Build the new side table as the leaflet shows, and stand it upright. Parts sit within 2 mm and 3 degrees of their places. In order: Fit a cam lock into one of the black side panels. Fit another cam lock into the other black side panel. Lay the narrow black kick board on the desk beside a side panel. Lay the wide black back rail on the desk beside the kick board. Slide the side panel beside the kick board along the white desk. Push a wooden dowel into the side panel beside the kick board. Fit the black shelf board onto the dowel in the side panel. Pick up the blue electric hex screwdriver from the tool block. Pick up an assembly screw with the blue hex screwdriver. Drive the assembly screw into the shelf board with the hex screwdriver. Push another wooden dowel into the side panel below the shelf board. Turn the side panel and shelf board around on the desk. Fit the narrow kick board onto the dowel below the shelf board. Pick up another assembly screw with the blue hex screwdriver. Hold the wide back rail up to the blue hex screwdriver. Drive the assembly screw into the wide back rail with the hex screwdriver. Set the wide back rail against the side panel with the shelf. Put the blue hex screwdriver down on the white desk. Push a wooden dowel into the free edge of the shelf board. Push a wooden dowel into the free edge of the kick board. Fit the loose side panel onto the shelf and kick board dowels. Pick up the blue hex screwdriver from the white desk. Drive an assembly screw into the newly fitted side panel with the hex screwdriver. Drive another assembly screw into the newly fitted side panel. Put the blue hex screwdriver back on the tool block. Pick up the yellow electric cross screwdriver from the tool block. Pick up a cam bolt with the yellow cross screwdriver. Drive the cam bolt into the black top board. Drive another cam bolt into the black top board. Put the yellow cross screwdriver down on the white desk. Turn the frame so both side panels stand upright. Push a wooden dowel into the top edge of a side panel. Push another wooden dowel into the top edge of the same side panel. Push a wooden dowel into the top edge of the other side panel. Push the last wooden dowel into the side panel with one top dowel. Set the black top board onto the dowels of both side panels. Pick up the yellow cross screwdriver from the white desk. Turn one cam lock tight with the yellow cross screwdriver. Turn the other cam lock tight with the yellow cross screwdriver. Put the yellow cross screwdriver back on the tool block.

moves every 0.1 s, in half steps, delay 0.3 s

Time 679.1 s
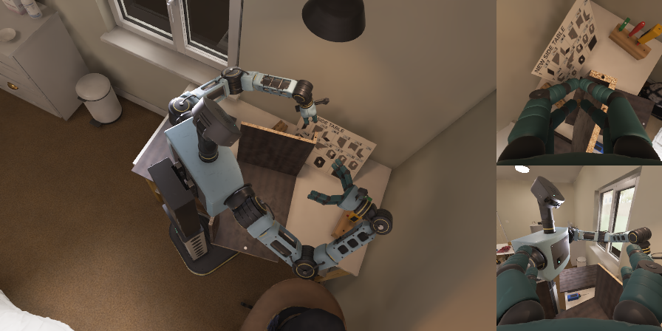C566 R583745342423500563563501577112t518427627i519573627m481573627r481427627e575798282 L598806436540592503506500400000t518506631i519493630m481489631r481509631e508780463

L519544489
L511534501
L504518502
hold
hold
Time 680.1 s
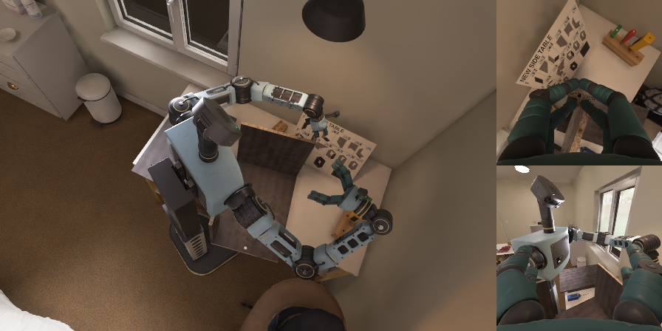C566 R583745342423500563563501577112t518427627i519573627m481573627r481427627e575797282 L608810425541591503507500400000t518506631i519493630m481489631r481509631e516779452

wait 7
L498506501
L501514502
L503520500
L503518500
L501514502
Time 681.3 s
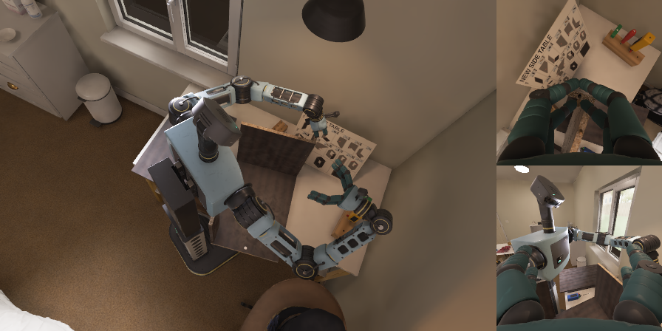C566 R583745342423500563563501577112t518427627i519573627m481573627r481427627e575797282 L608811426541591503507500400000t518506631i519493630m481489631r481509631e516779453

L498510501
L496508501
L496506501
L496506501
L496506501
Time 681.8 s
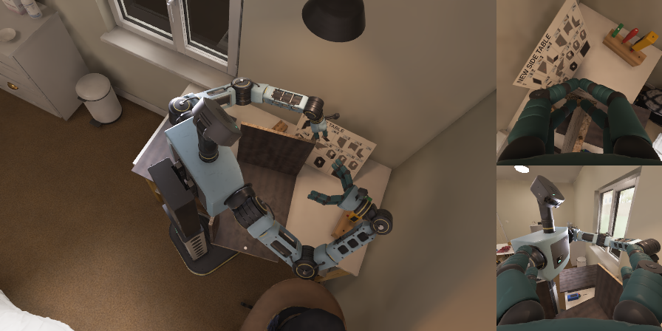C566 R583745342423500563563501577112t518427627i519573627m481573627r481427627e575797282 L609814426541591503507500400000t518506631i519493630m481489631r481509631e516781452

L496506501
L496504501
L496504501
L496506501
L497506500
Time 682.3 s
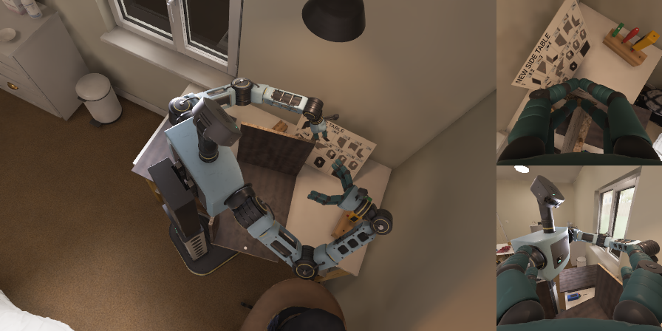C566 R583745342423500563563501577112t518427627i519573627m481573627r481427627e575797282 L609816425541591503507500400000t518506631i519493630m481490631r481510632e516782452

L497506500
hold
L498506501
hold
hold
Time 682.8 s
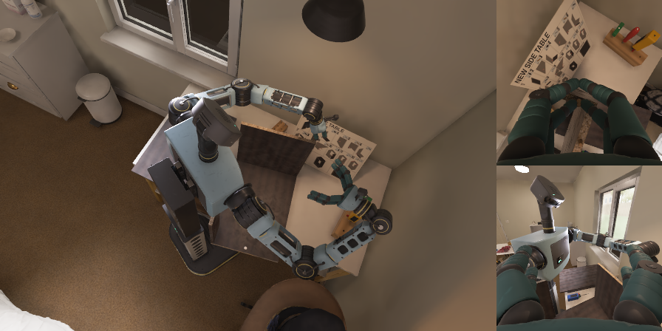C566 R583745342423500563563501577112t518427627i519573627m481573627r481427627e575797282 L609817425541591503507500400000t518506631i519493630m481490631r481510631e516782452

hold
hold
Lt500499499i500502499m500504498r500495498
Lt500502500i500498500m500501499r500499499
L497500500t500506500i500494500m500498500r500503499
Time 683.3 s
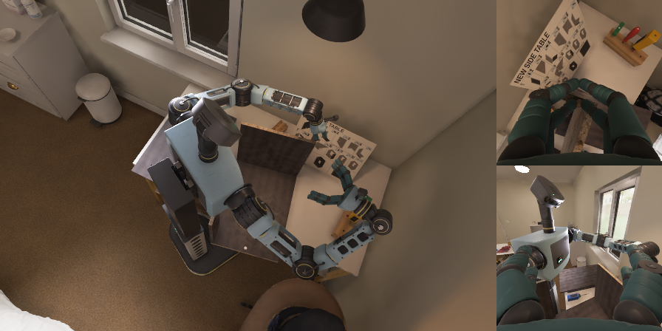C566 R583745342423500563563501577112t518427627i519573627m481573627r481427627e575797282 L609817425541591503507500400000t518506631i519493630m481490631r481510631e516782452

Lt500507501i500493501m500497501r500504500
Lm500497501r500504500
Lm500498500r500502500
L494496500i500499500
L496492501
L496482501
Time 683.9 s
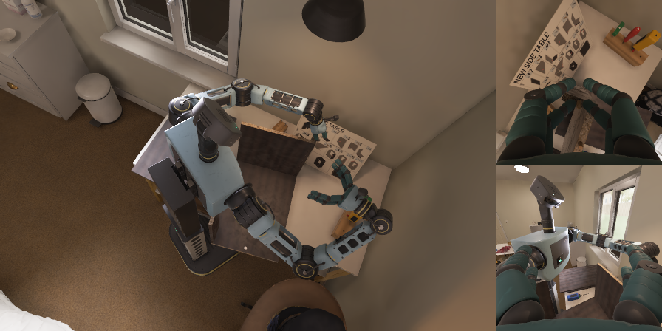C566 R583745342423500563563501577112t518427627i519573627m481573627r481427627e575797282 L609818425541591503507500400011t518513631i519487631m481487631r481514631e516782451

L496466501
L497462505
L496472511
L497486518
L497496521
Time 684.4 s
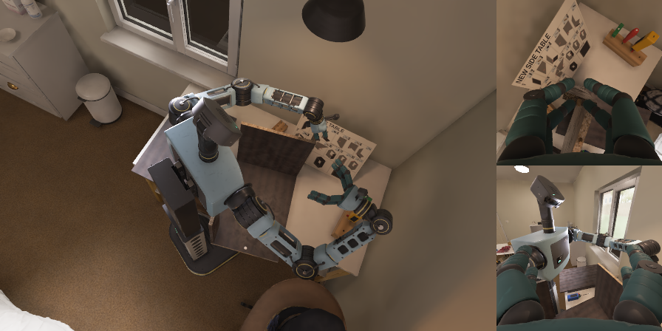C566 R583745342423500563563501577112t518427627i519573627m481573627r481427627e575797282 L609814425541591503507500400011t518514632i519486631m481486631r481514631e516781451

L497498518
L495502512
L495502507
hold
hold
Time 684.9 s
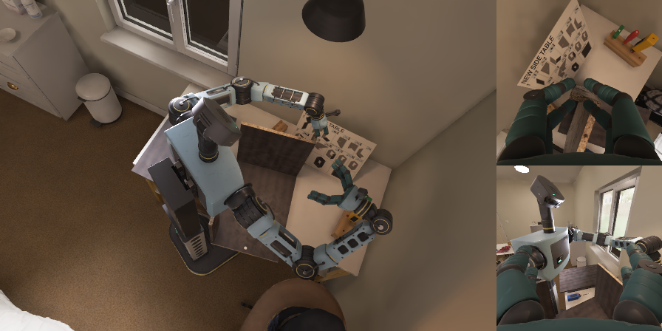C566 R583745342423500563563501577112t518427627i519573627m481573627r481427627e575797282 L609812428541591503507500400011t518514632i519486631m481486631r481514631e516780452

hold
hold
hold
L496496498
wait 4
L497502503
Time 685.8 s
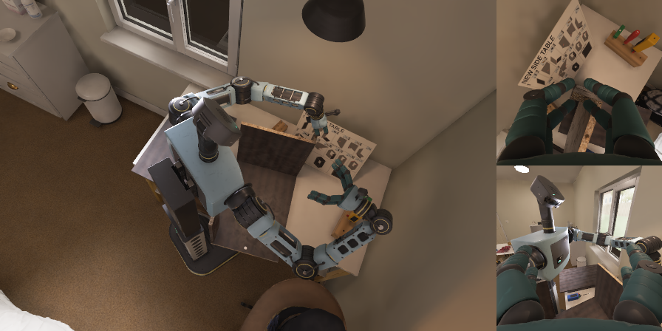C566 R583745342423500563563501577112t518427627i519573627m481573627r481427627e575797282 L609812429541591503507500400011t518514632i519486631m481486631r481514631e516780452

L495506504
L495510504
L496510501
L496512501
L497516500
L497518503r500501501
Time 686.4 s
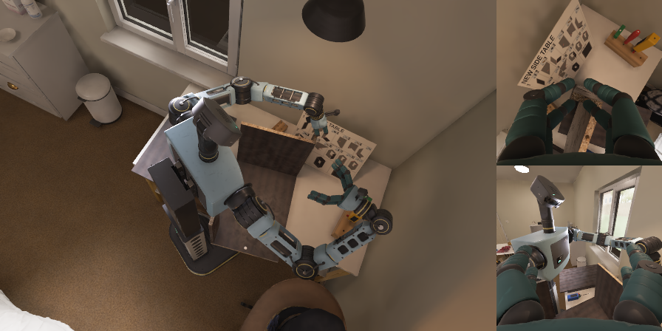C566 R583745342423500563563501577112t518427627i519573627m481573627r481427627e575797282 L609813429541591503507500400011t518514632i519486631m481486631r481514631e516780453

L497520503
L498522504r500502502e502502499
L498524504r500503502
L498526504
L498528507r500505503
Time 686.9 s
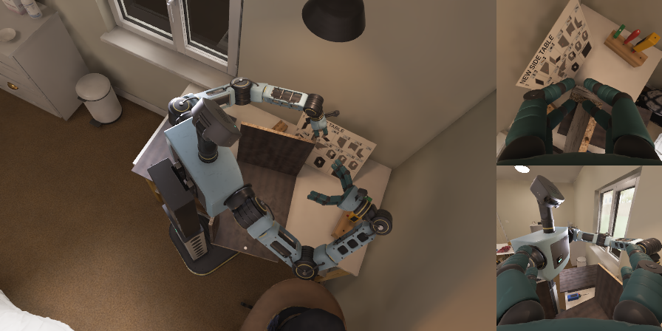C566 R583745341423500563563501577112t518427627i519573627m481573627r481427627e575797282 L609814429541591503507500400011t518514632i519486631m481486631r481512630e516781452

L498530507
L498532507r500506504
L498534507r500507505
L500538506r500508505
L501540507
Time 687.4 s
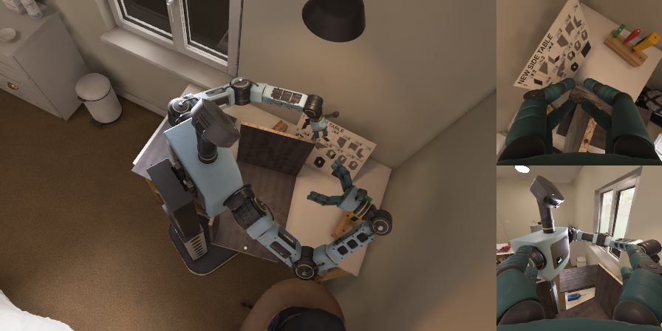C566 R583745341423500563563501577112t518427627i519573627m481573627r481427627e575797282 L609816428541591502507499400011t518514632i519486631m481486631r481511629e516781453

L499542508r500510506
L501544510r500512506
L501546510r500513507
Lr500515507
Lr500516508
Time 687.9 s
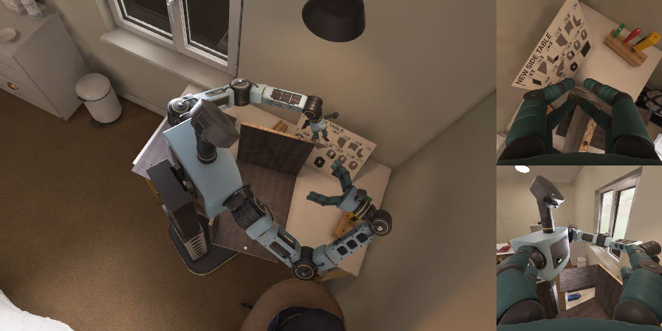C566 R582745341423500563563501577112t518427627i519573627m481573627r481427627e576797282 L609817428541591502507499400011t518514632i519486631m481486631r481509628e516782452

Lr500518508
Lr500519508
Lr500520509
Lr500522509
L501526510
L501504510r500523508
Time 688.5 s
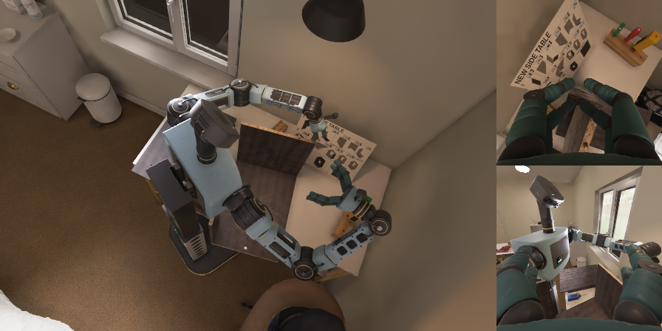C566 R582745341423500563563501577112t518427627i519573627m481573627r481427627e576797282 L609818428541591502507499400011t518514632i519486631m481486631r481508628e516783452

L502484509r500523508
L502464506r500522506
L502460499
L496464495r500499498
Lr500487495
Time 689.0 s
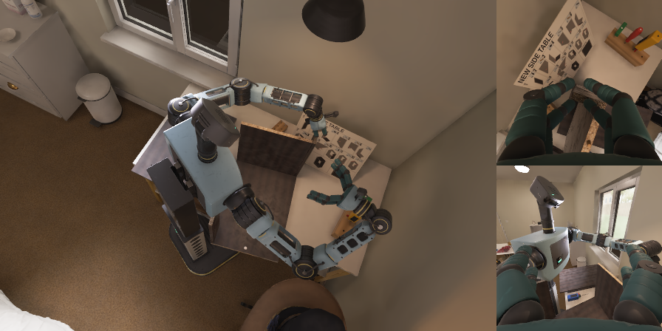C566 R583745342423500563563501577112t518427627i519573627m481573627r481427627e576797282 L609816430540592502507499400011t518514632i519486631m481486631r481519635e516782452

Lr500485495
hold
hold
hold
hold
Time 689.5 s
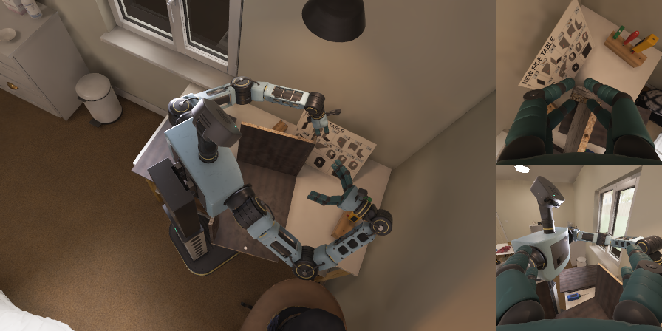C566 R583745341423500563563501577112t518427627i519573627m481573627r481427627e575797282 L609811429541591503507500400011t518514632i519486631m481486631r481518632e516779452

hold
L496500498
hold
hold
hold
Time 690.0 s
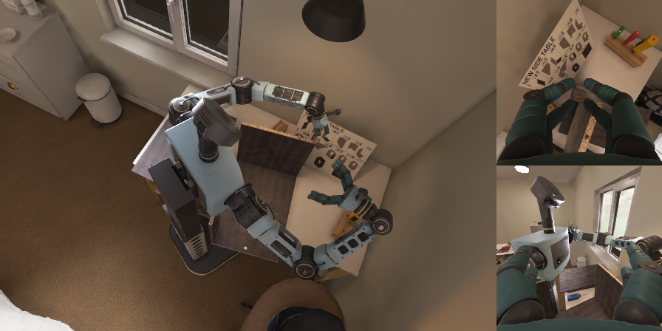C566 R583745342423500563563501577112t518427627i519573627m481573627r481427627e575797282 L610812429541591503507500400011t518514632i519486631m481486631r481515631e516779452

hold
hold
hold
B495502502
B488506507
B478512512
